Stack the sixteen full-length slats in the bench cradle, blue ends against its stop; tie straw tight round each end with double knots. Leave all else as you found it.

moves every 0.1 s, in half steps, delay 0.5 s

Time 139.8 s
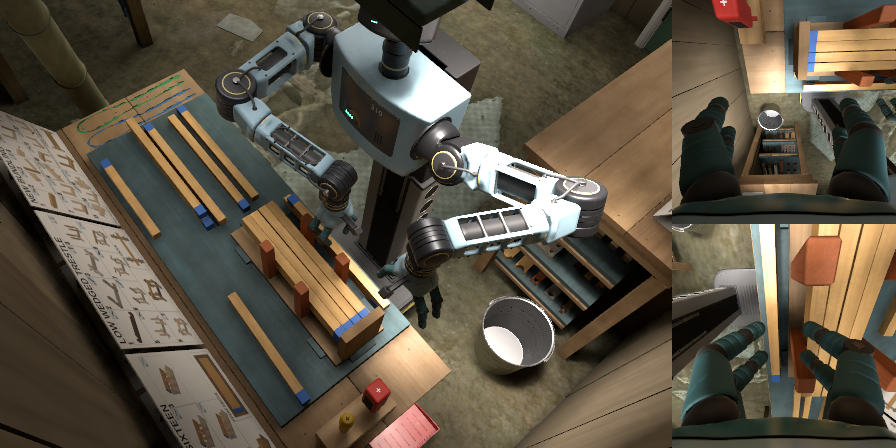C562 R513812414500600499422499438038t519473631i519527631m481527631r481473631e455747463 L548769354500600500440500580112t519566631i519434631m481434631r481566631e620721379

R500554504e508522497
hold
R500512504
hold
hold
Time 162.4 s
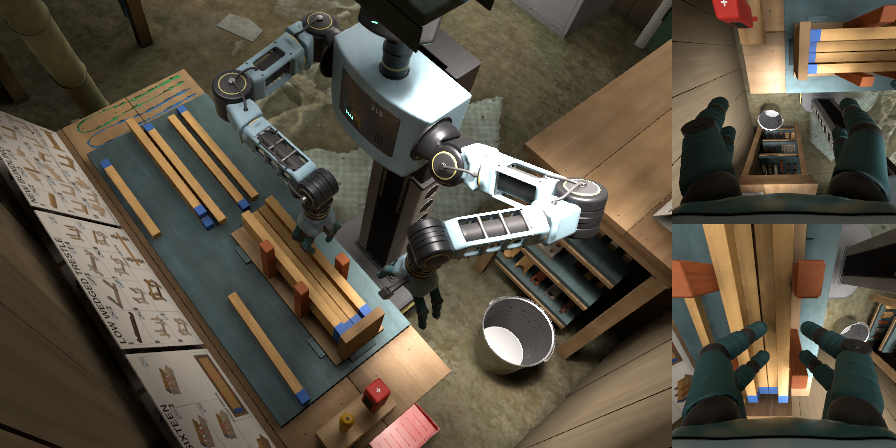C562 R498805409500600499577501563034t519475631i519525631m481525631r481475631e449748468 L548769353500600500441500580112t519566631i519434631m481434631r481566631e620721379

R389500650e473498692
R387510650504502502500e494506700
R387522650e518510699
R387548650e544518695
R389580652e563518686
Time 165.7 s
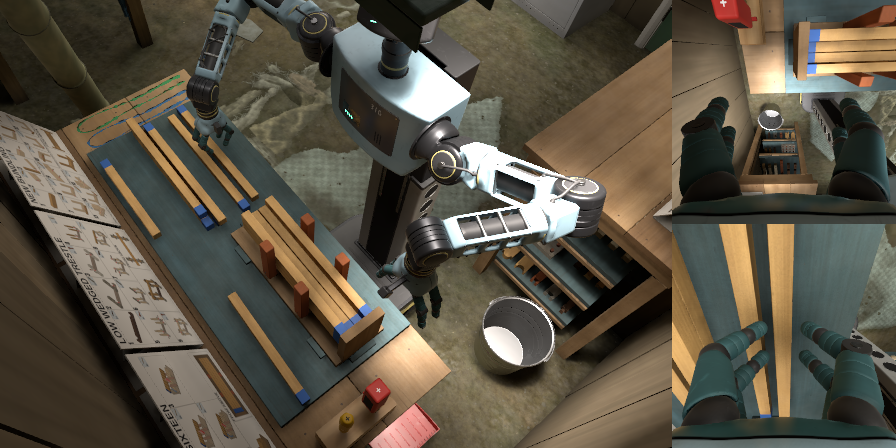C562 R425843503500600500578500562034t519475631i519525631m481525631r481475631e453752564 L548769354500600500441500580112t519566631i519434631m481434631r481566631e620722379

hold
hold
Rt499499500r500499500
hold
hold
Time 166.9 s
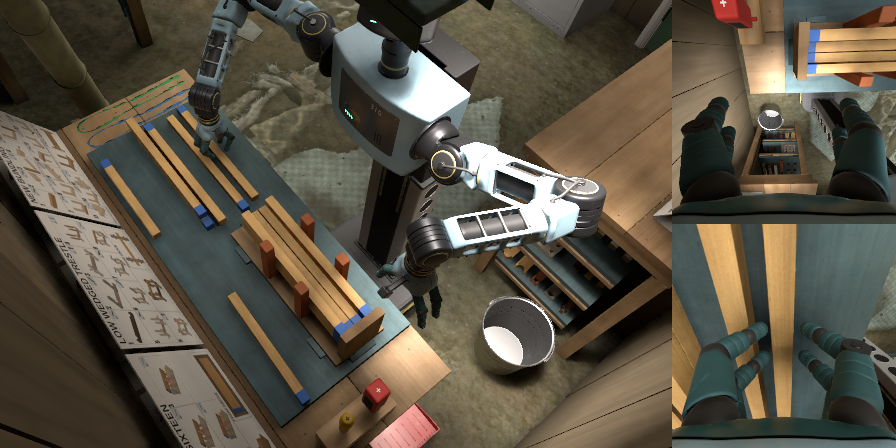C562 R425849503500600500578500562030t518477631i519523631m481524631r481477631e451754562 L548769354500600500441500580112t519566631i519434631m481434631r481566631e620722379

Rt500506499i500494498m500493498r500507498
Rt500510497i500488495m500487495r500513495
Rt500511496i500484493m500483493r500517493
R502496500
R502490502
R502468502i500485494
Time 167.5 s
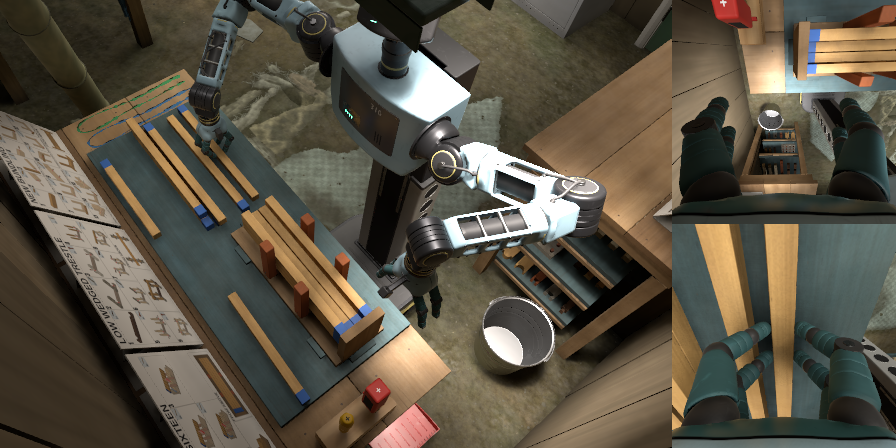C562 R425849503500600500578500562022t518480631i519518631m481518631r481481631e451754562 L548769354500600500441500580112t519566631i519434631m481434631r481566631e620722379

R500440502
R500408500
R502384500
R502366500
R502358502
R502356502
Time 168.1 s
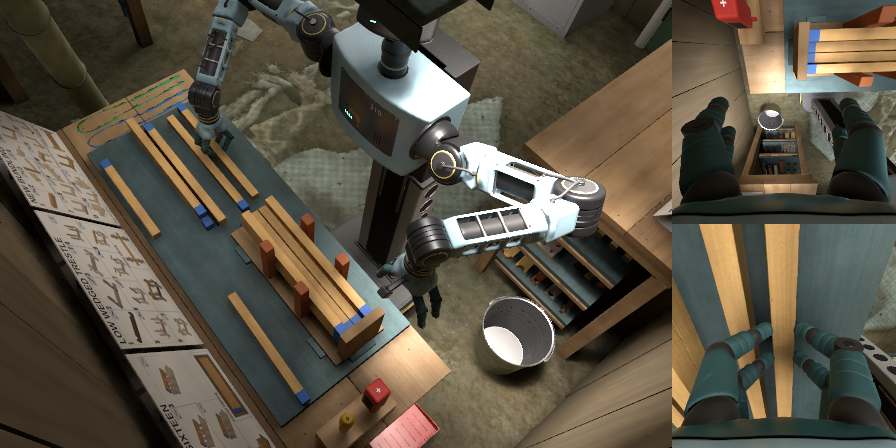C562 R425845503500600500578500562019t518482630i519517630m481517631r481482631e453753564 L548769354500600500441500580112t519566631i519434631m481434631r481566631e620722379

R502358502
R502372502e509500509
R502394502
R502424500
R504456500
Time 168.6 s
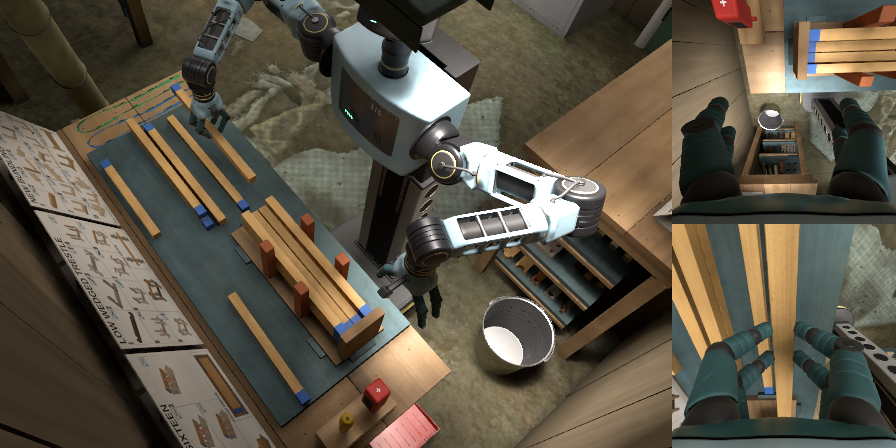C562 R425823503499600500578501562019t518482630i519517630m481517631r481482631e458749569 L548769354500600500441500580112t519566631i519434631m481434631r481566631e620722379

R509478491500508498500
R520490476500522500500
R537496448500546500500
R557498414500574500500
R575498386500596500500
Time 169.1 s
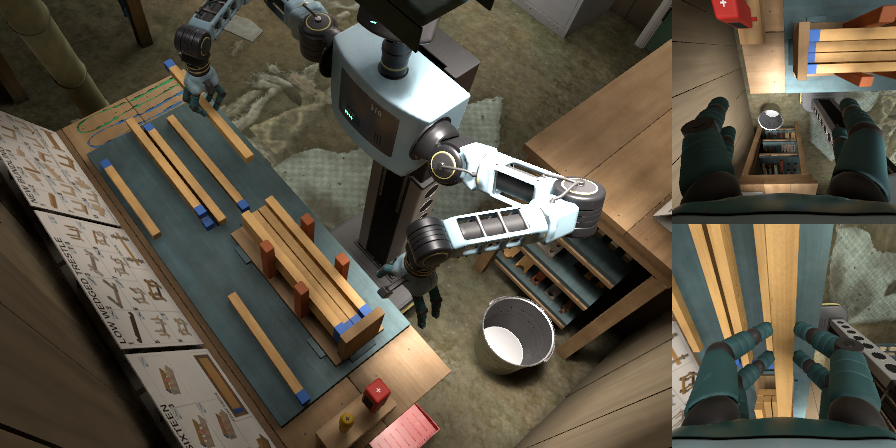C562 R425800503500600500578500562019t518482630i519517630m481517631r481482631e461749570 L548769354500600500441500580112t519566631i519434631m481434631r481566631e620722379

R587498366500614500500e410496403 Le500500498
R594500358498622500500
R597498353498626500500
R599498353498626500500
R599498353498626498500
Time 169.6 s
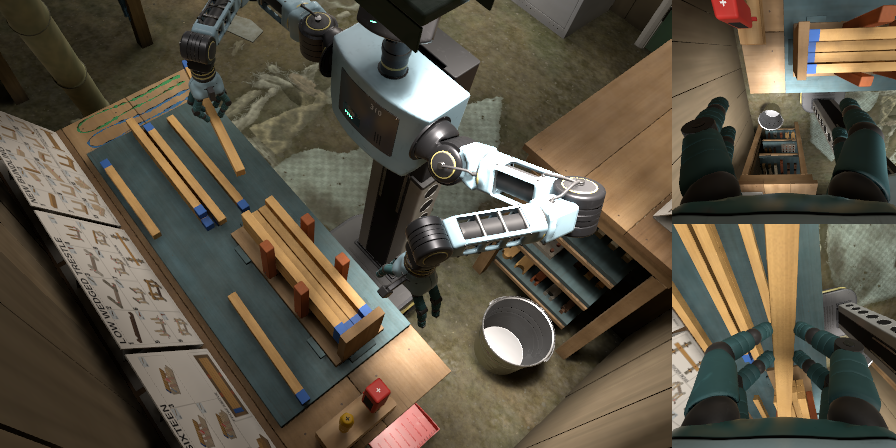C562 R431799493500600500592500538019t518482630i519517630m481517631r481482631e456749567 L548769354500600500441500580112t519566631i519434631m481434631r481566631e620722379

R599498353498628498500
R599498353496628498500e475494314
R599498353496628500500e495490314
R599498353496626500500e514490320
R599498353496628500500e536492319
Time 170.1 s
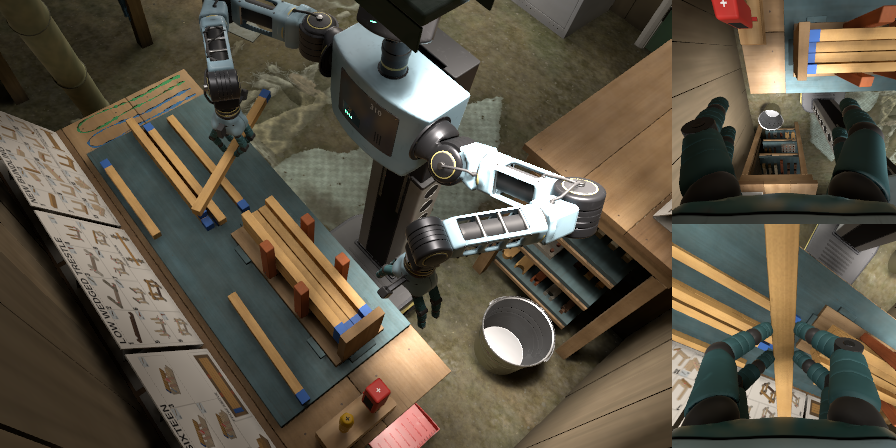C562 R449799465499600501590501457019t518482630i519517630m481517631r481482631e438748543 L548769354500600500441500580112t519566631i519434631m481434631r481566631e620722378

R599500353496628500500e551492332
R597500353496628500500
R598498355496626500500
R591498366496616500500
R579498385496600500500
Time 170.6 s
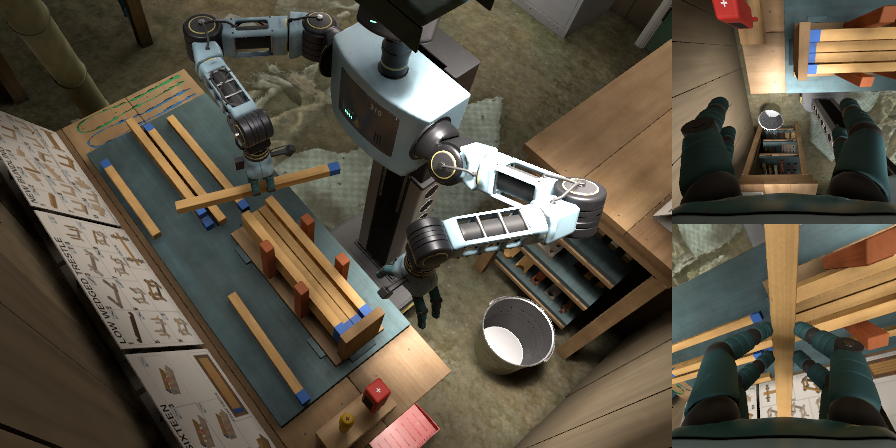C562 R468799435499600502524502403019t518482630i519517630m481517631r481482631e432747505 L548769353500600500441500580112t519566631i519434631m481434631r481566631e620722379

R558498416494574501500
R535498450494548501500
R518500476
R505506491
R500514498
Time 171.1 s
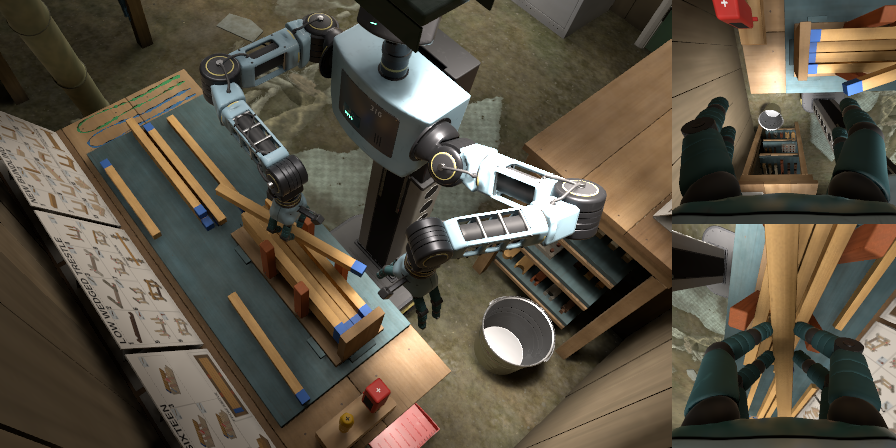C562 R487800406500600502442502418019t518482630i519517630m481517631r481482631e446746473 L548769353500600500441500580112t519566631i519434631m481434631r481566631e620722379

R500520502
R500518502
hold
R500504504
hold
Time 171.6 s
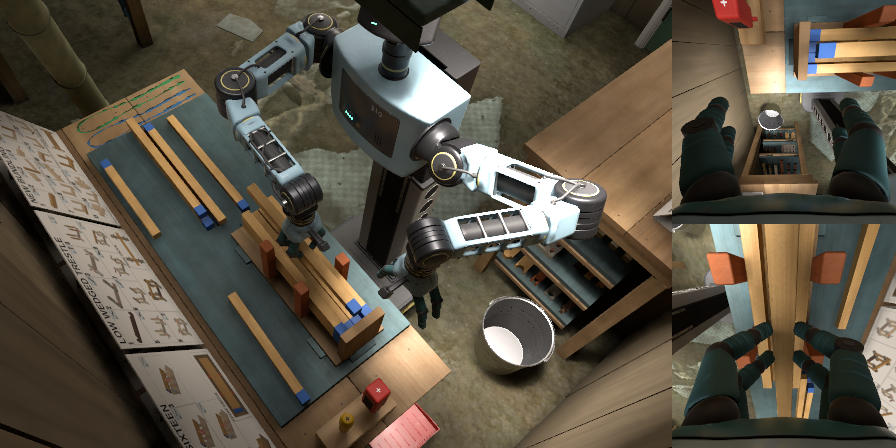C562 R493800396500600500422500437019t518482630i519517630m481517631r481482631e455746463 L548769354500600500441500580112t519566631i519434631m481434631r481566631e620722379

hold
hold
hold
hold
hold
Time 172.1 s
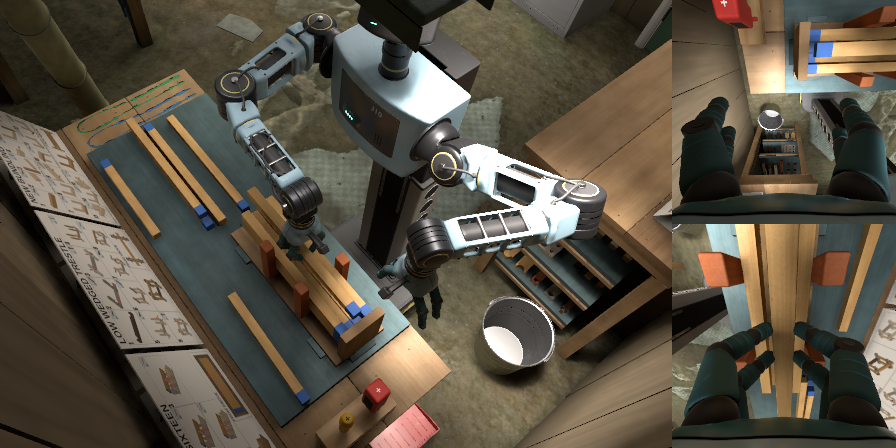C562 R493803396500600500422500437019t518482630i519517630m481517631r481482631e455748463 L548769353500600500440500580112t519566631i519434631m481434631r481566631e620722379

R498498504
hold
hold
R500498504
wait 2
R500518502
R498538502500502500500e502512498
R498566502e502526500
R498580502e506532495
R502574502
R502554500
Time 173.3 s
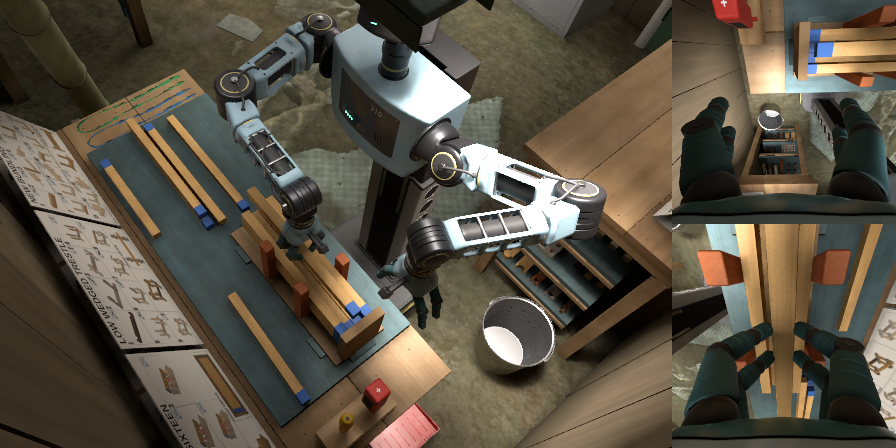C562 R492803396500600500422500437019t518482630i519517630m481517631r481482631e454748463 L548769353500600500441500580112t519566631i519434631m481434631r481566631e620722379

R502532498
R500520496
R500510496
R500506498
hold
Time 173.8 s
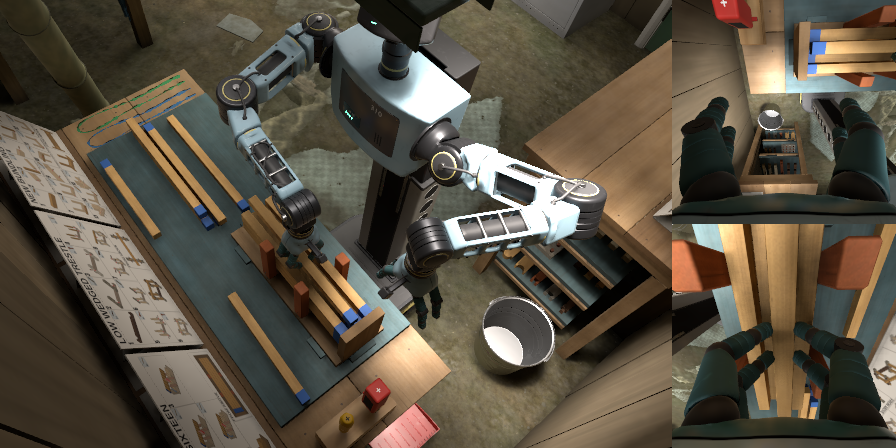C562 R492816396500600500422500438019t518482630i519517630m481517631r481482631e455753462 L548769353500600500441500580112t519566631i519434631m481434631r481566631e620722379

hold
hold
Rt500507498i500489496m500488495r500511496
Rt500502500i500496499m500496499r500504499
Rt500499500i500501500m500501500r500499500
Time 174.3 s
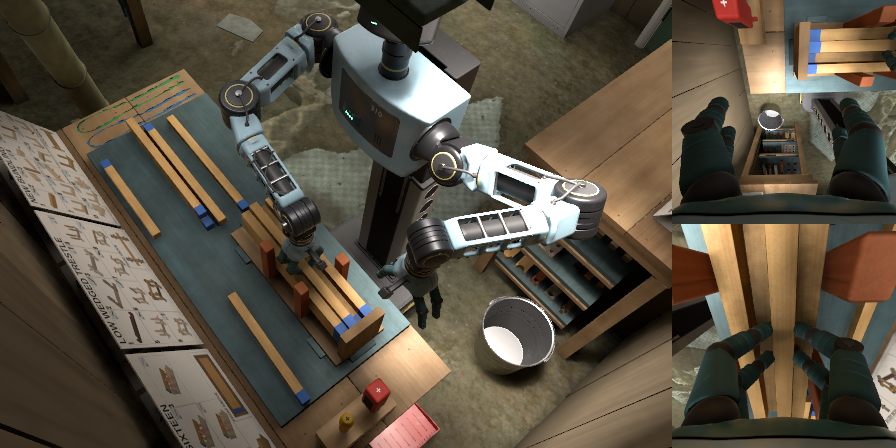C562 R492820395500600500422500438019t518482630i519517630m481517631r481482631e456755462 L548769353500600500441500580112t519566631i519434631m481434631r481566631e620722379

Rt500497500i500503500m500503500r500497500
Rt500495500i500505500m500505500r500495500
Rt500492500i500509500m500509500r500492500
Rt500494500i500507500r500494500
Rm500505500
Ri500502500
R500492504
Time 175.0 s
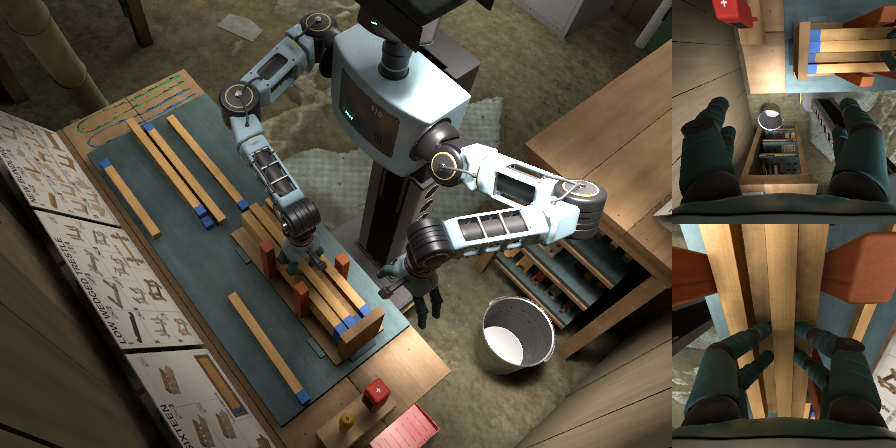C562 R492820395500600500422500438023t518480631i519519631m481519631r481480631e456755462 L548769353500600500441500580112t519566631i519434631m481434631r481566631e620722379

R500482504
R500456504
R497430506
R486416522
R472416541
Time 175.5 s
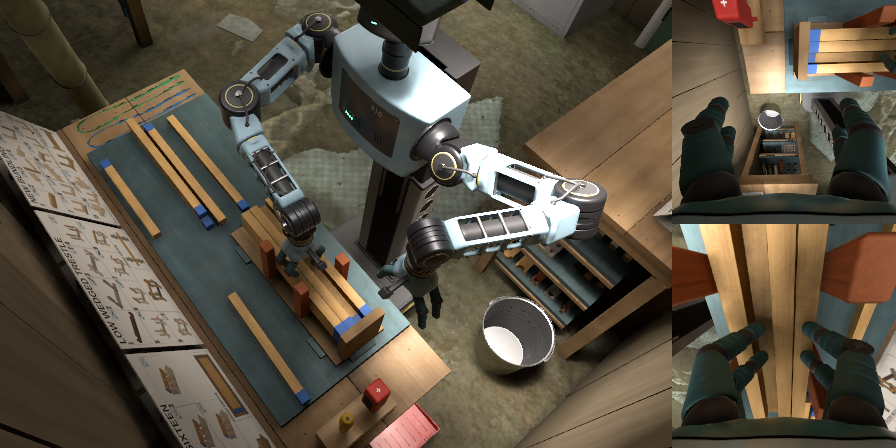C562 R492820395500600500422500438038t518473631i519527631m481527631r481473631e456755462 L548769353500600500441500580112t519566631i519434631m481434631r481566631e620722379

R447436574e440466562
R424458602e423476590
R408478626e414486619
R400492639e416494641
R396498645e427500654
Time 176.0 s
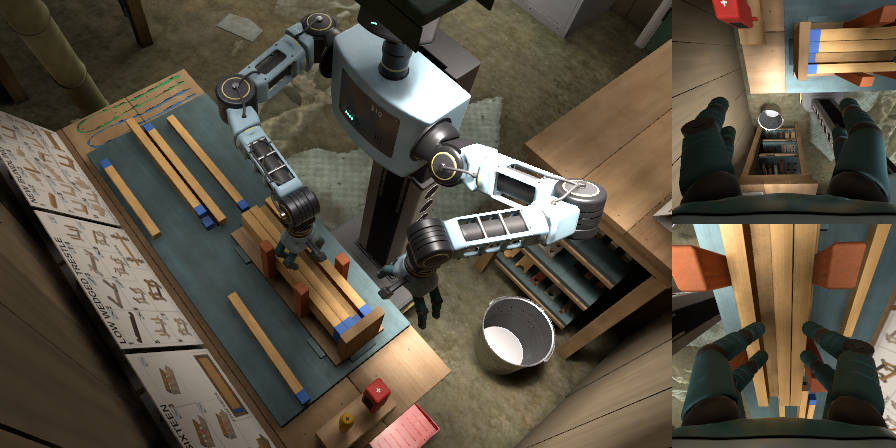C562 R491810396500600500422500438038t518473631i519527631m481527631r481473631e455751463 L548769353500600500441500580112t519566631i519434631m481434631r481566631e620722379

R394500646e444504659
R394502646e461500665
R395506648504502500500
R395520648
R395540648
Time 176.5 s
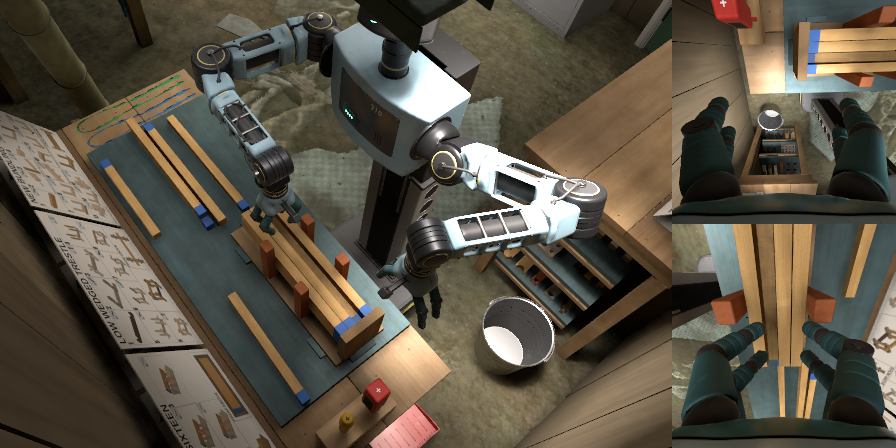C562 R475803417500600499422499438038t518473631i519527631m481527631r481473631e440746482 L548769354500600500440500580112t519566631i519434631m481434631r481566631e620722379

R395572648
R395600648
R395620648
R397630647
R398630645
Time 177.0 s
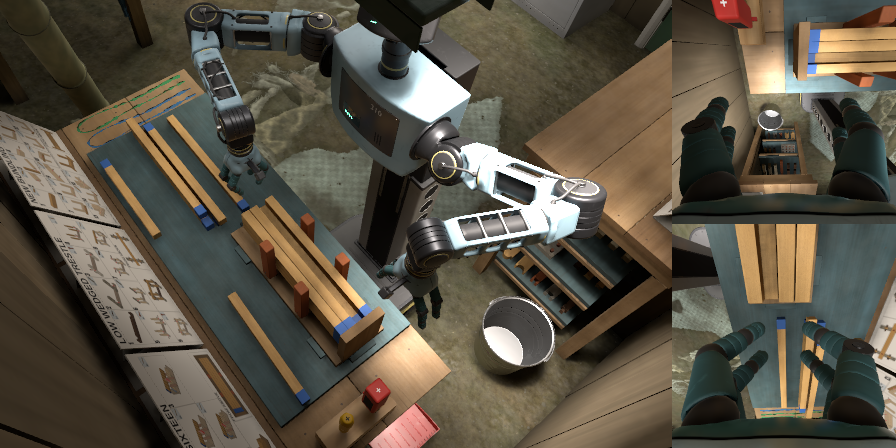C562 R452805448500600499421499438038t518473631i519527631m481527631r481473631e432748523 L548769354500600500440500580112t519566631i519434631m481434631r481566631e620722379

R405622636
R421602615
R441576587
R465546554
R483522528
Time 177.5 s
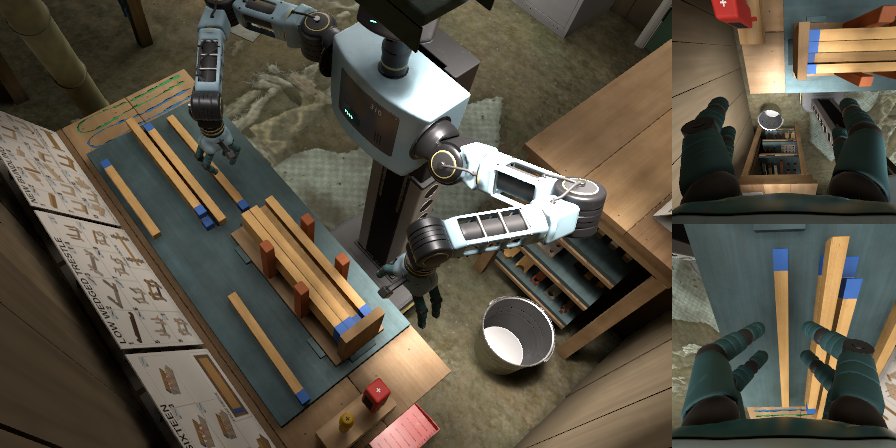C562 R433825473501600499421500439038t518473631i519527631m481527631r481473631e440753546 L548769354500600500440500580112t519566631i519434631m481434631r481566631e620722378

R495508513
hold
hold
hold
hold
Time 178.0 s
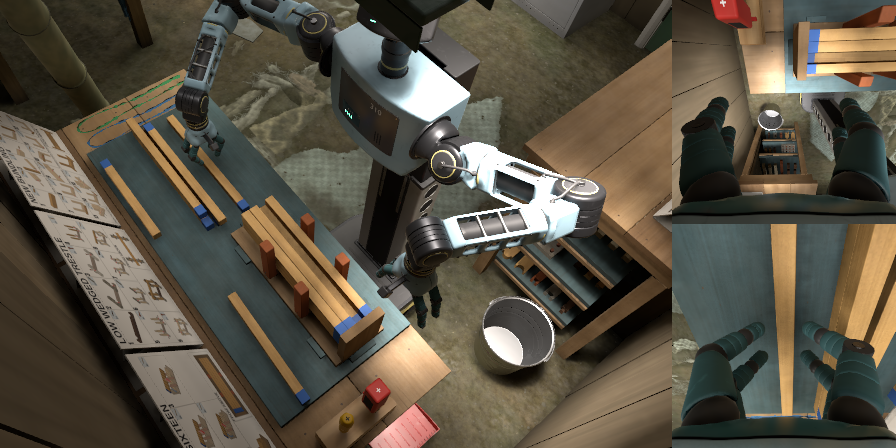C562 R419842492500600500421500439038t518473631i519527631m481527631r481473631e446755556 L548769354500600500441500580112t519566631i519434631m481434631r481566631e620722378

R502498500500502500500
hold
R502500498
R502500500
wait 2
R500512500500498500500
R498524498500496500500
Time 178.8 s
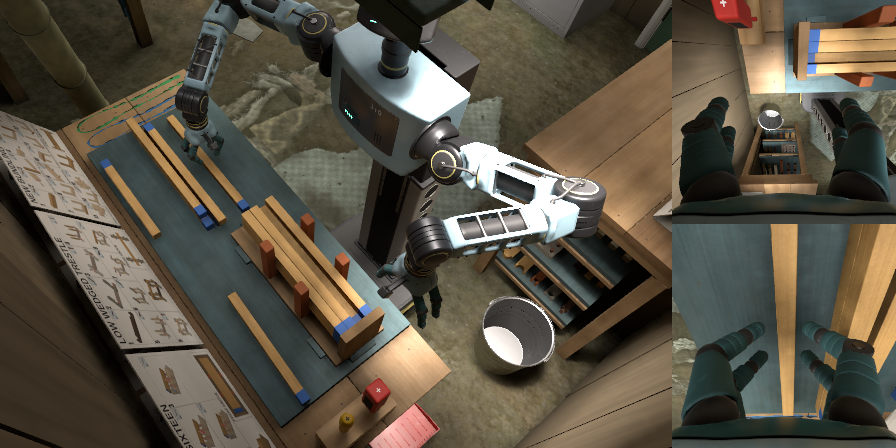C562 R419842493500600500421500439038t518473631i519527631m481527631r481473631e446755556 L548769354500600500441500580112t519566631i519434631m481434631r481566631e620722378

R498534498
R500534498
R502530500
R502520500e493500491
hold
hold
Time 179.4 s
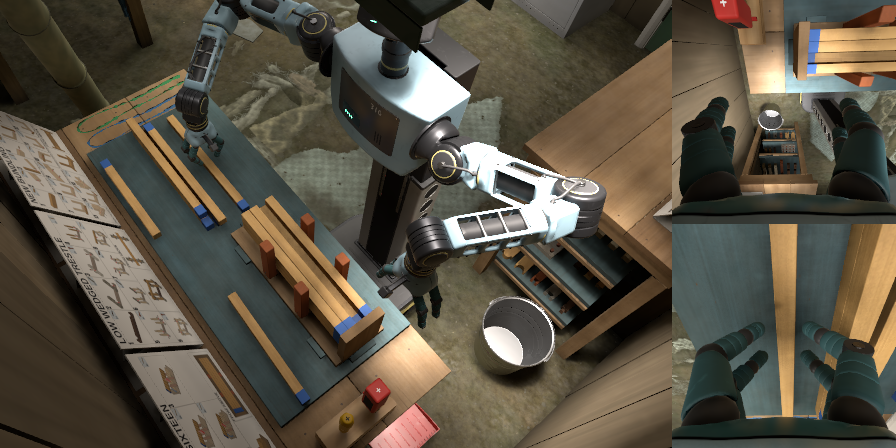C562 R419844492500600500421500439038t518473631i519527631m481527631r481473631e446755556 L548769354500600500441500580112t519566631i519434631m481434631r481566631e620722378

hold
hold
R502500502
hold
Rt500504500i500495500m500495500r500505500
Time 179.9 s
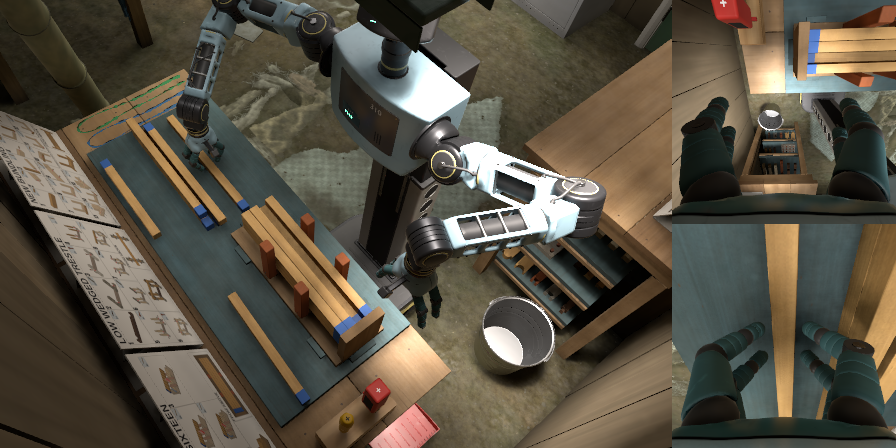C562 R419849492500600500422500438038t518473631i519527631m481527631r481473631e444756553 L548769354500600500441500580112t519566631i519434631m481434631r481566631e620722378

hold
Rt500504500m500495500
Rt500504500i500495500m500495500r500505500
Rt500504500i500496500m500495500r500505500
Rt500504500i500496500m500495500
Rt500504500i500496500m500495500r500505500
Rt500504500i500496500m500499500r500500501
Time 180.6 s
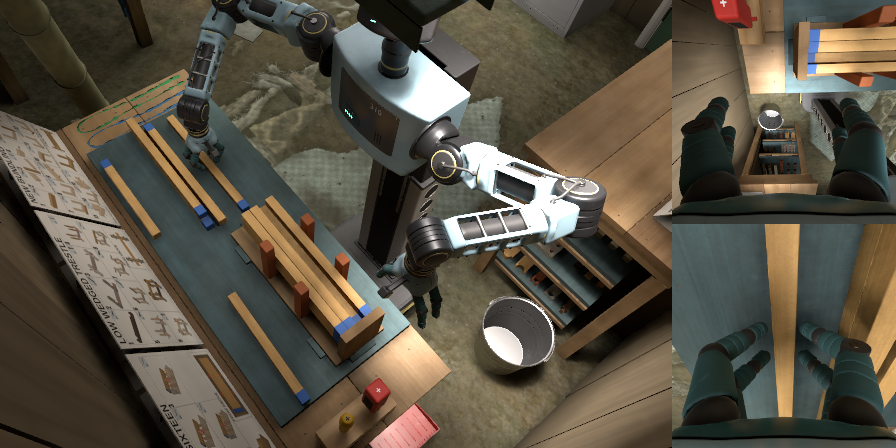C562 R419850492500600500422500438031t518476631i519523631m481523631r481477631e444756553 L548769354500600500441500580112t519566631i519434631m481434631r481566631e620722378

Rt500501500i500498499m500497499r500502499
Rt500504498i500492497m500490496r500509497
Rt500508497i500486495m500484494r500515494
Rt500510496i500484494m500482493r500517493
R500496502m500483494
R500488502m500484494r500516494
R500468500
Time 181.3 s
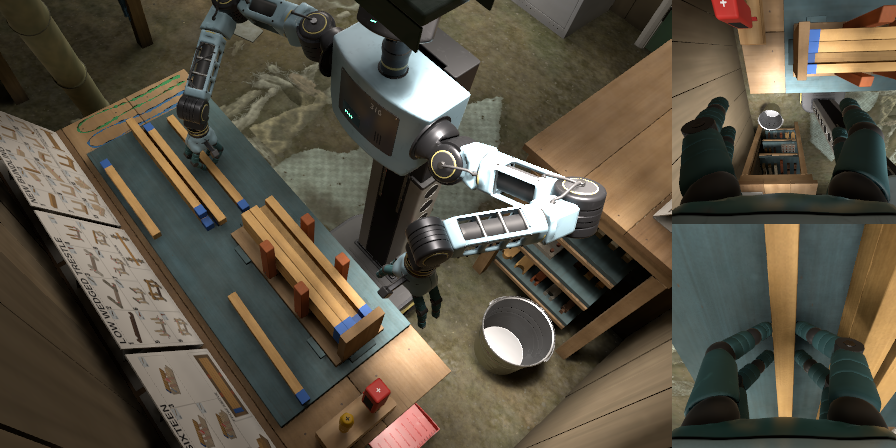C562 R419850492500600500422500438021t518481631i519518631m481519631r481482631e444756553 L548769354500600500441500580112t519566631i519434631m481434631r481566631e620722378

R502440500
R502410500
R502382500
R509366493500498500500
R522356478
R543356451
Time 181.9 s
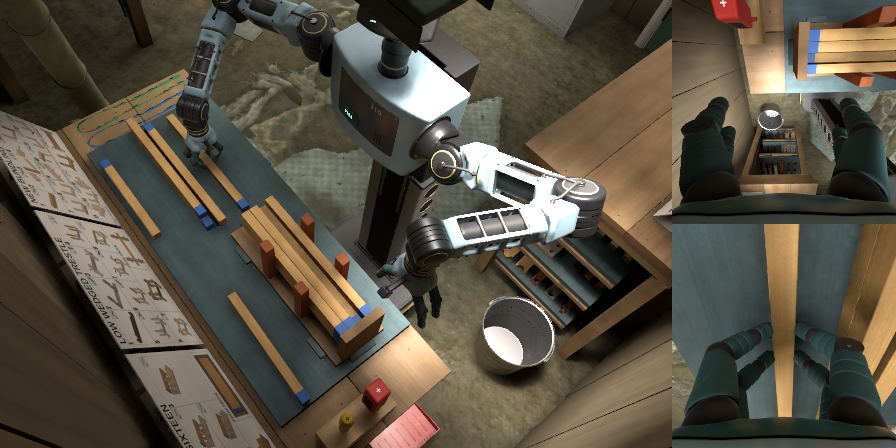C562 R419848492500600500422500438019t518482630i519517631m481517631r481483631e445756554 L548769354500600500441500580112t519566631i519434631m481434631r481566631e620722378

R568358421
R590372396e453480436 Le500500500
R604394379
R613424372
R617454367
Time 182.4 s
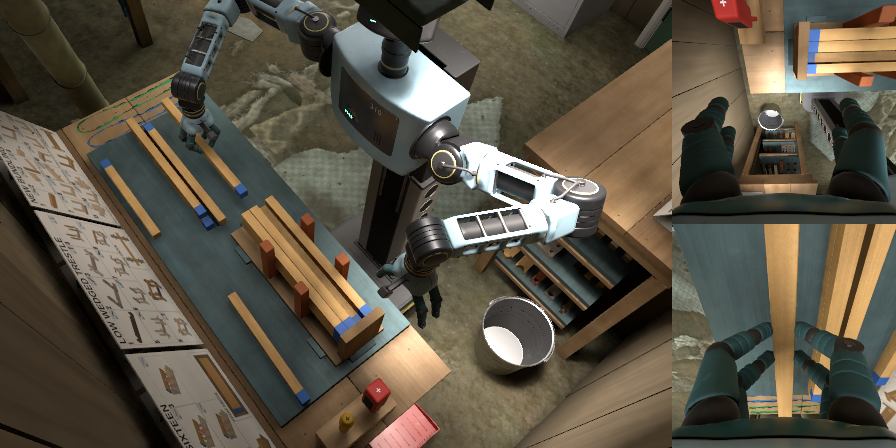C562 R420826491500600500422499438019t518482630i519517631m481517631r481483631e449752559 L548769354500600500440500580112t519566631i519434631m481434631r481566631e620722378

R617478367e446484347
R619490367e459484335
R619496365
R619498367
R619498367
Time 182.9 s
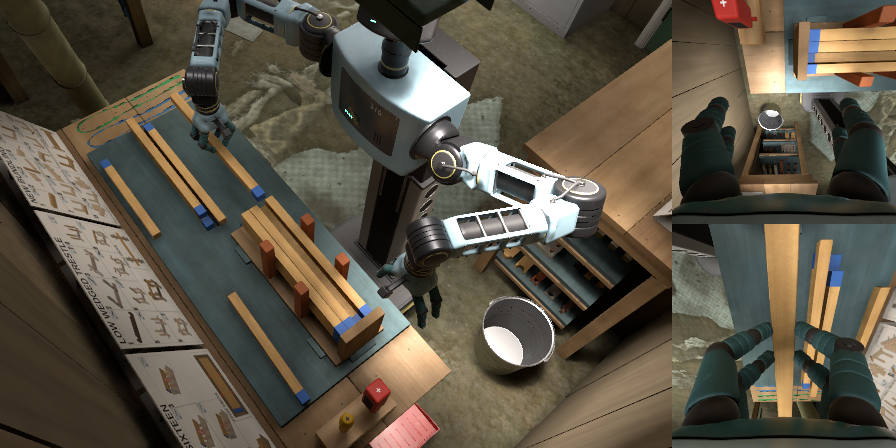C562 R436802471499600500422500437019t518482630i519517631m481517631r481483631e440748547 L548769354500600500441500580112t519566631i519434631m481434631r481566631e620722378

R619498367
R619500367e545498331
R619500367e563494335
R617504369e577496347
R614510374
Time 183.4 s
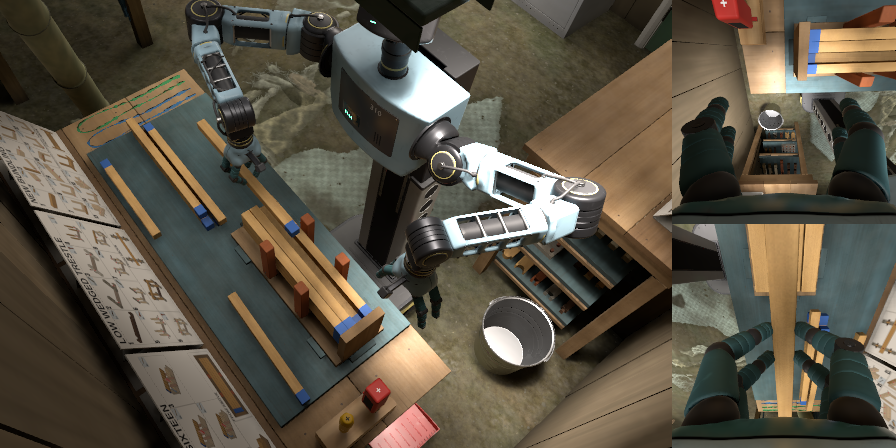C562 R458800444499600501422500437019t518482630i519517631m481517631r481483631e432745515 L548769354500600500441500580112t519566631i519434631m481434631r481566631e620722379

R599516389
R580520413
R553518444
R529512473
hold
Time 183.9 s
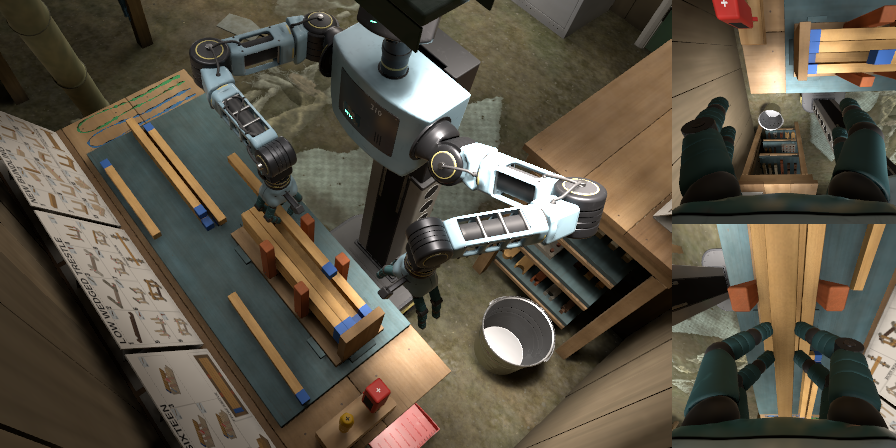C562 R481800417500600502422501437019t518482630i519517631m481517631r481483631e441744481 L548769353500600500441500580112t519566631i519434631m481434631r481566631e620721379

hold
hold
hold
R504518504498502500500
R505538506
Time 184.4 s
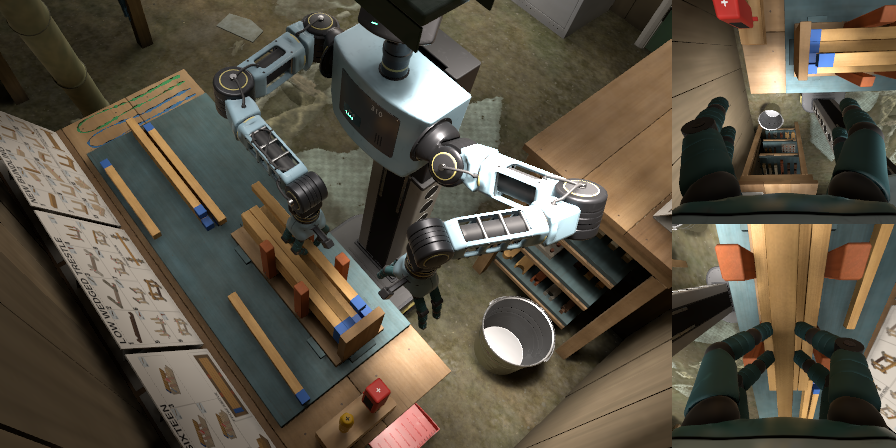C562 R496803400500600501422501437019t518482630i519517631m481517631r481483631e454746464 L548769353500600500441500580112t519566631i519434631m481434631r481566631e620722379

R505566506
R500580504
R502572504e507528493
R502554502
R504532500
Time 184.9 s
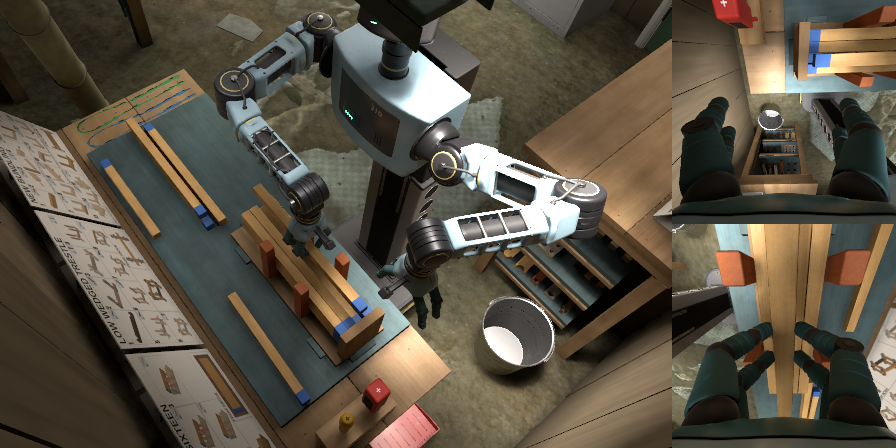C562 R496804399500600500422500437019t518482630i519517631m481517631r481483631e454747463 L548769353500600500440500580112t519566631i519434631m481434631r481566631e620722379

R504518500
R504510500
R502506502
hold
hold
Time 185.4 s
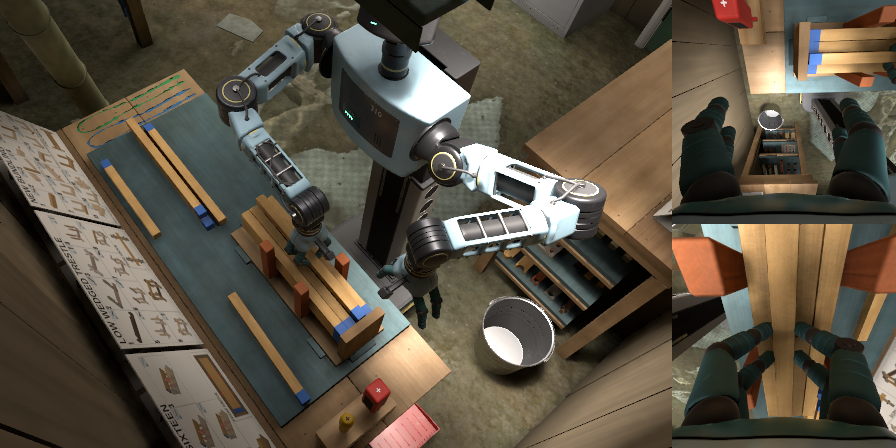C562 R497818399500600500422500438019t518482630i519517631m481517631r481483631e455753463 L548769353500600500441500580112t519566631i519434631m481434631r481566631e620722379

hold
hold
Rt500504499i500492497m500492497r500508497
Rt500499500i500499500m500501500r500501500
Rt500498500i500502500m500502500r500498500
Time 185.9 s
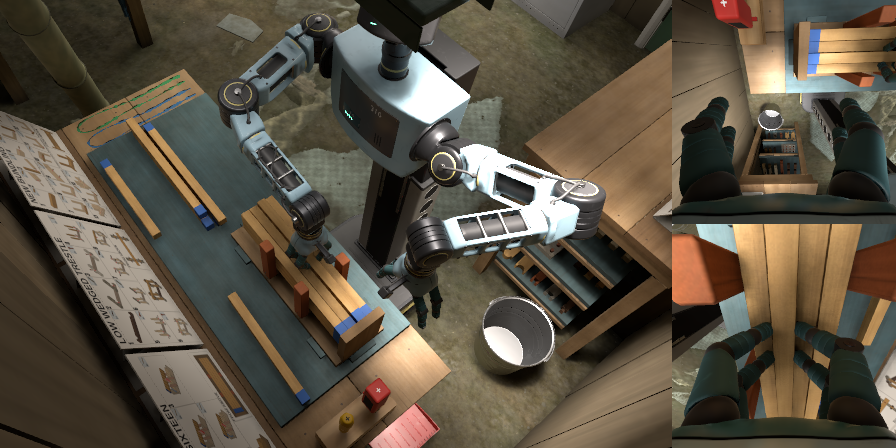C562 R497820399500600500422500438019t518482630i519517631m481517631r481483631e455754462 L548769354500600500441500580112t519566631i519434631m481434631r481566631e620722379

Rt500498500i500502500m500502500r500498500
hold
Ri500502500m500502500r500498500
R498496504t500499500r500498500
R498488504t500499501i500502500
R489470511t500499501m500501500
R474442525t500499501r500499500
R447422548
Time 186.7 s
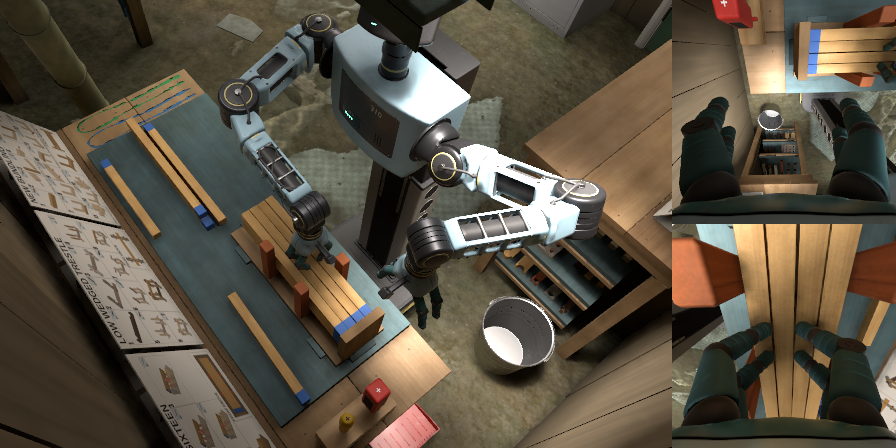C562 R497820399500600500422500438024t518480630i519519631m481520631r481480631e456754462 L548769353500600500440500580112t519566631i519434631m481434631r481566631e620722379

R417412573
R391424596502500500500e418464605
R377448609e418472625
R369470616e428482636
R367488618e439494645
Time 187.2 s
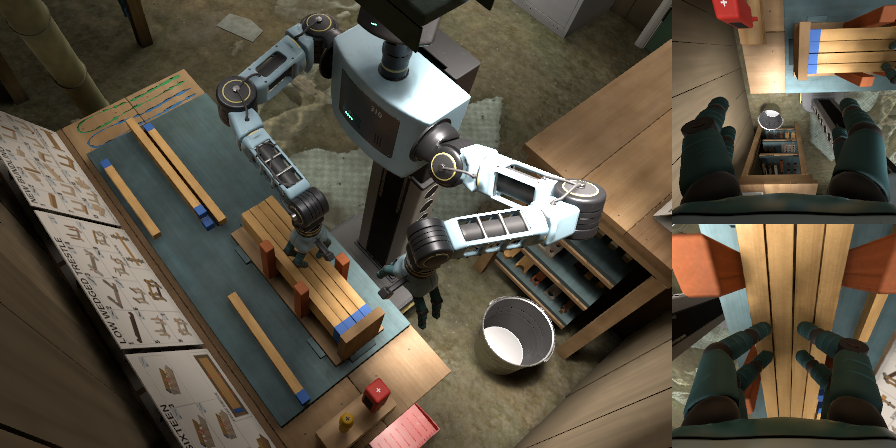C562 R496817400500600499422499438027t518479631i519522631m481522631r481478631e454752464 L548769353500600500441500580112t519566631i519434631m481434631r481566631e620722379

R366494620e453498650
R366498620e467504650
R366502620e481502651
R366508620
R366526620
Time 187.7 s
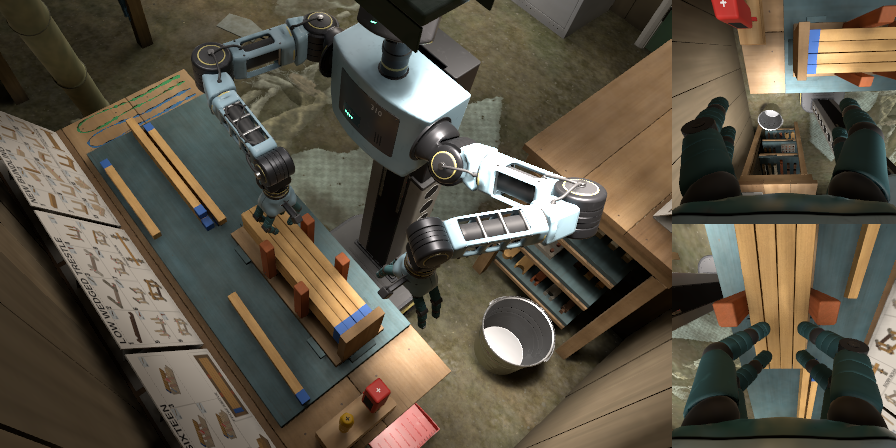C562 R475803417500600499422499438028t518478631i519522631m481522631r481478631e438746485 L548769354500600500440500580112t519566631i519434631m481434631r481566631e620722379

R366554620
R366582620
R364608621
R366622620e526530578
R371626618e522524558
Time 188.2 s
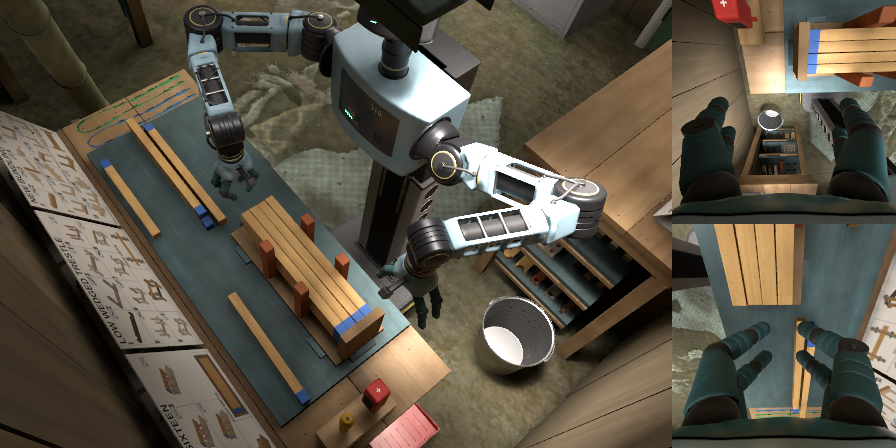C562 R449803440500600499422500438028t518478631i519522631m481522631r481478631e432746515 L548769354500600500440500580112t519566631i519434631m481434631r481566631e620722379

R388612606
R412590583
R440560558
hold
R486514516
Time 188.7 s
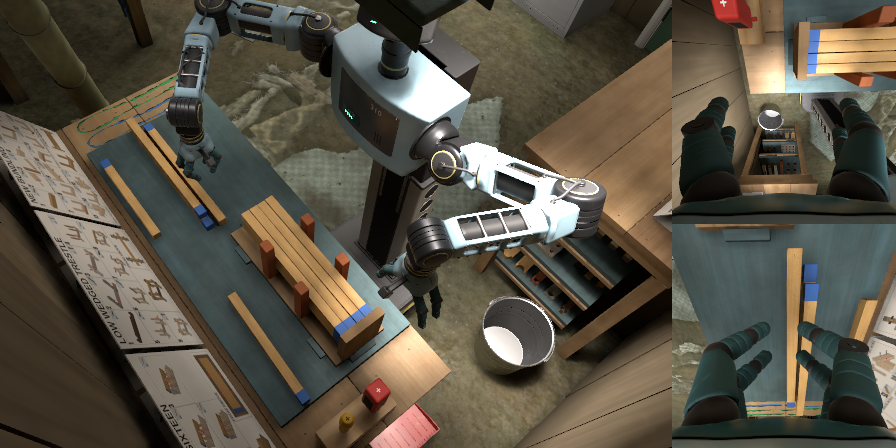C562 R422819462501600499422500438028t518478631i519522631m481522631r481478631e436752537 L548769354500600500440500580112t519566631i519434631m481434631r481566631e620722379

hold
hold
hold
R507510507
R513518511
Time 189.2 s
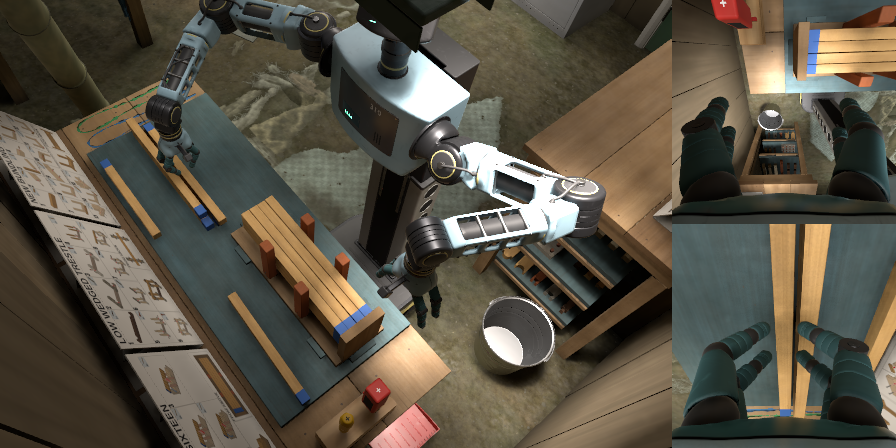C562 R405836478501600500422501438028t518478631i519522631m481522631r481478631e438755542 L548769354500600500441500580112t519566631i519434631m481434631r481566631e620722379

R513524511
R509522509
R505516506
R502510502
R504504504
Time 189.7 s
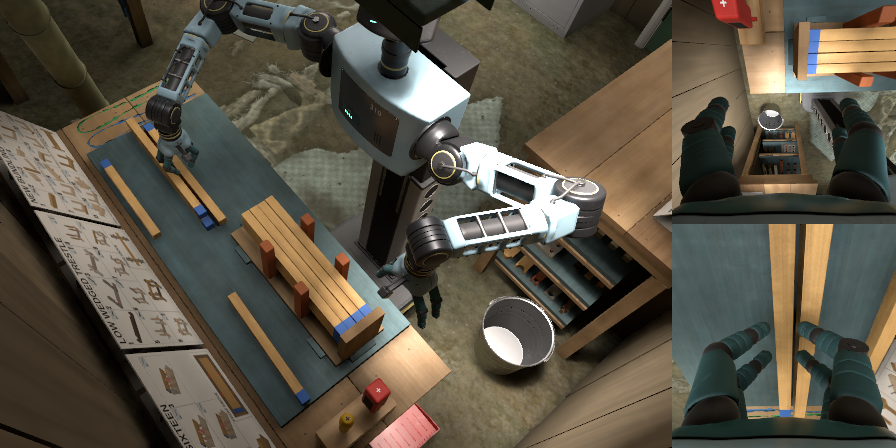C562 R405837479500600500422500438028t518478631i519522631m481522631r481478631e438755542 L548769354500600500441500580112t519566631i519434631m481434631r481566631e620722379

R509502507
R513500511
R513500511
R511500509
R507498505
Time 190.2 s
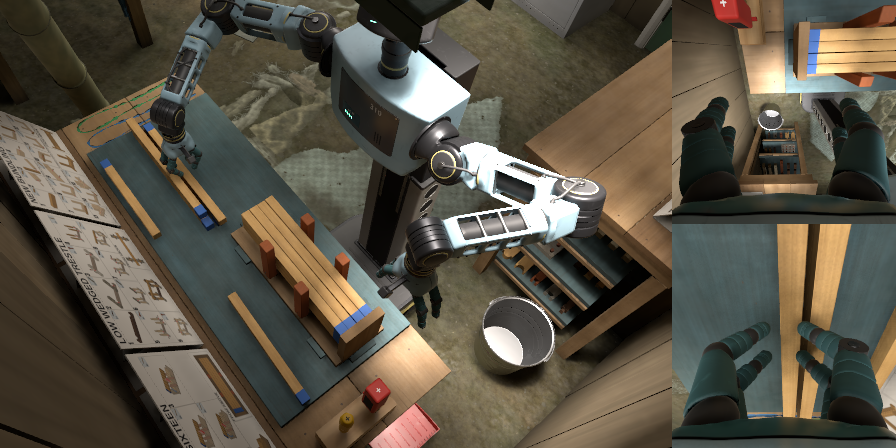C562 R406841480500600500422500438028t518478631i519522631m481522631r481478631e438757543 L548769354500600500440500580112t519566631i519434631m481434631r481566631e620722379

R502490502
R498480500
R498480498
hold
hold
